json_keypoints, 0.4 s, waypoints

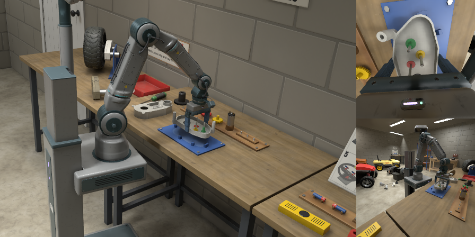R 455 -38 63, 0 1 -100, -98 -18 0, 104. Base. Camera -497 -1463 888, 47 78 -42, 87 -48 7
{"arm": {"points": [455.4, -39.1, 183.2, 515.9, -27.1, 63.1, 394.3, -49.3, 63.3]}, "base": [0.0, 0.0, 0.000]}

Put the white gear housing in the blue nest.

{"arm": {"points": [441.5, -40.8, 156.7, 496.6, -29.6, 36.4, 384.8, -50.1, 37.0]}, "base": [0.2, 0.0, 0.000]}
